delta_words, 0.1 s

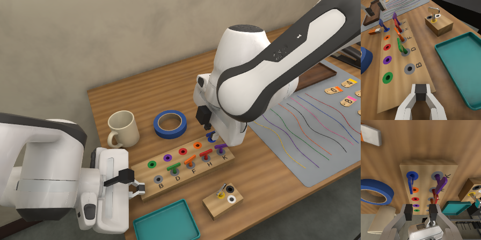R 44 485 415, -24 96 -11, 41 0 -91, 27. L -151 537 275, 82 53 21, 10 23 -97, 0. Camera 579, -6 72 69, 100 9 0

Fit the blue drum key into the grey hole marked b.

R right 6 down 5 away 19 tipaway 0 L down 3 tipaway 0
